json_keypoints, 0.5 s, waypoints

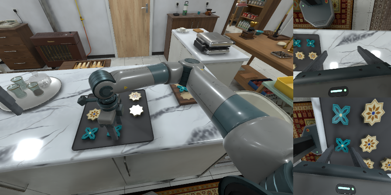R 451 20 926, 0 0 -100, 93 -36 0, 69. L 503 379 1102, 0 0 -100, 0 100 0, 128. Base. Head -17 44. Camera 134 -22 1414, 68 -21 -70, -29 -96 0
{"right": {"points": [450.8, 19.6, 1045.9, 409.3, 35.5, 925.8, 492.7, 3.6, 925.9]}, "left": {"points": [503.0, 379.3, 1221.6, 502.7, 453.0, 1101.5, 502.7, 305.0, 1101.8]}, "base": [0.0, 0.0, 0.000], "head": [-0.296, 0.770]}

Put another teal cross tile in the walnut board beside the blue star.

{"right": {"points": [450.3, 20.1, 1044.7, 422.5, 30.8, 924.7, 478.3, 9.4, 924.7]}, "left": {"points": [502.9, 379.1, 1221.7, 502.7, 453.0, 1101.6, 502.7, 305.0, 1101.7]}, "base": [0.0, 0.1, 0.000], "head": [-0.295, 0.771]}
